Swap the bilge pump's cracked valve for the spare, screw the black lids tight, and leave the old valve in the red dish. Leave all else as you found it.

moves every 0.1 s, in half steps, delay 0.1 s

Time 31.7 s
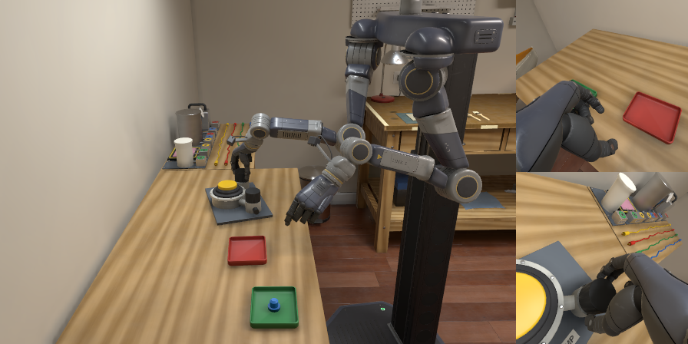C523 R482650615500600499464500593056t515511624i524582625m506583625r490541566l479540559e571606583 L522634499463588528561500579029t515484625i515423625m506457575r490460566l479461559e632617509

R499494502502566501500
R499496502502526501500
hold
hold
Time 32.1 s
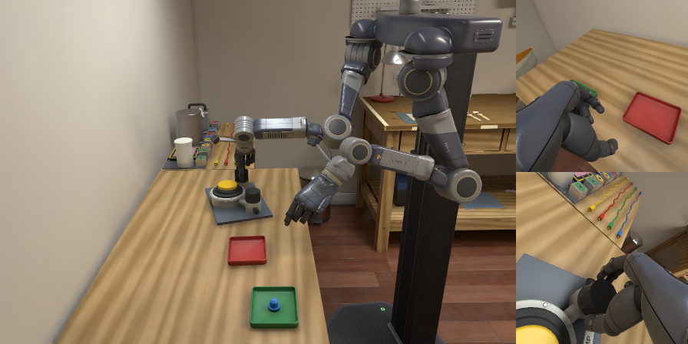C523 R482650616500600501493499600056t515511624i524582625m506583625r490541566l479540559e563601581 L522634500463588528561500579029t515484625i515423625m506457575r490460566l479461559e632617509

hold
R502498501
Rt500505500i500495500m500495500
R502500501498498499500
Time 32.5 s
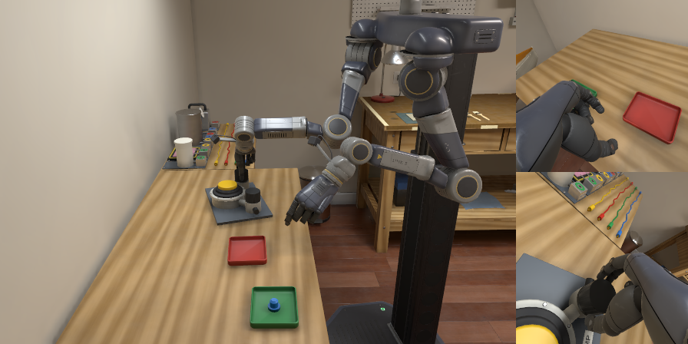C523 R482650615500600501493499600056t515511624i524582625m506583625r490541566l479540559e563601581 L522634500463588528561500579029t515484625i515423625m506457575r490460566l479461559e632617509

Rt500505500i500495500m500495500
R503500503500496500500t500504500i500495500m500495500
R501498502500488500500t500499500i499500500m500495500
R502498501500472500500t499500500i500499500m500499500
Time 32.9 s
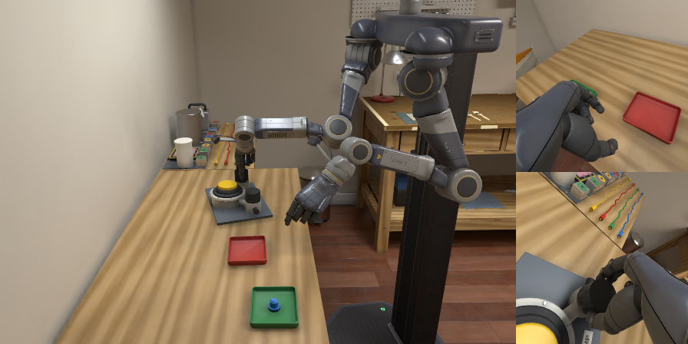C523 R482650616500600500489500599047t516515625i524577626m506576626r490541566l479540559e564602581 L522634500463588528561500579029t515484625i515423625m506457575r490460566l479461559e632617509

R502500501500448500500t500509499i500496500m500497499r500500499l500500499e545528510
R502500501499420502500t501518497i499491498m500492497r500500497l500500497
R502500501499402502500t502523495i499488498m500489497
R502498501500392500500i499488498m500489497r500500497l501500498
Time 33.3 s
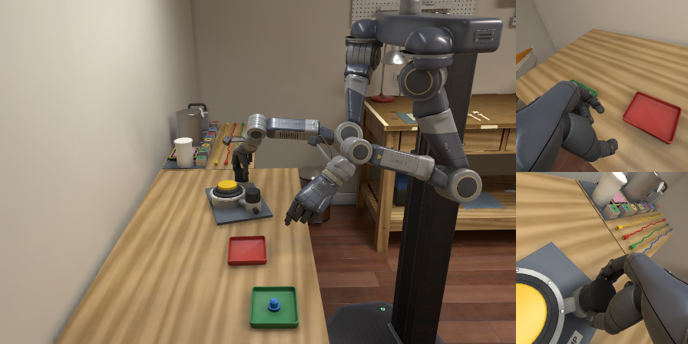C523 R482650615500600500438500579043t515517624i524576625m506575625r490541564l479540557e577611587 L523634500463588528561500579029t515484625i515423625m506457575r490460566l479461559e632617509

R502498501500390500500t501523495i499486498m500488497r500500497l501501498
R500498500500392500500l501501498
R500498500500396500500r500500497l500500498e497524565
R502498501498398499500l500500498
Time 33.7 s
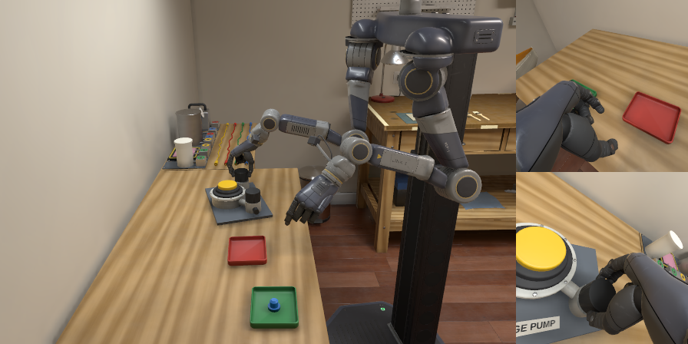C523 R482650616500600501400500510043t515517624i524576625m506575625r490541560l479540554e582619603 L522634500463588528561500579029t515484625i515423625m506457575r490460566l479461559e632617509

R504498499498400499500r500501497l500500498
R502500499498398499500
R502500499498394499500t502523495r500501498l500501498
R504498499498390499500
